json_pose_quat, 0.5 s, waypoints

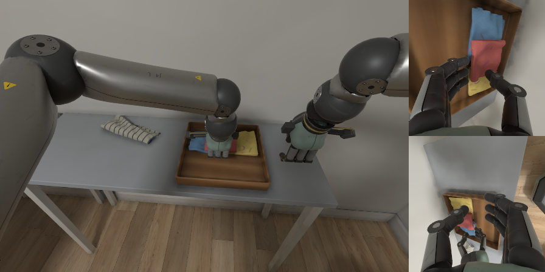R 562 -201 164, 43 0 -90, -90 0 -43, 30, tips 0 -25 145, 23 22 147, 0 23 147, -23 23 147. L 642 2 87, 57 0 -82, 82 -1 57, 30, tips 0 25 145, 23 -23 146, 0 -23 147, -23 -23 147. Base. Camera 139 6 554, 75 7 -65, 9 -100 0
{"right": {"position": [0.562, -0.201, 0.164], "rotation": [0.155, -0.690, 0.689, -0.156], "gripper": 0.030, "thumb": [0.000, -0.025, 0.145], "index": [0.023, 0.022, 0.147], "middle": [0.000, 0.023, 0.147], "ring": [-0.023, 0.023, 0.147]}, "left": {"position": [0.642, 0.002, 0.087], "rotation": [0.209, 0.677, 0.673, 0.213], "gripper": 0.030, "thumb": [0.000, 0.025, 0.145], "index": [0.023, -0.023, 0.146], "middle": [0.000, -0.023, 0.147], "ring": [-0.023, -0.023, 0.147]}, "base": [0.000, 0.000, 0.000]}

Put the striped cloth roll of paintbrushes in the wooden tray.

{"right": {"position": [0.562, -0.200, 0.164], "rotation": [0.154, -0.690, 0.689, -0.157], "gripper": 0.031, "middle": [0.000, 0.024, 0.147]}, "left": {"position": [0.613, 0.108, 0.146], "rotation": [0.054, 0.706, 0.704, 0.060], "gripper": 0.031, "middle": [0.000, -0.024, 0.147]}}
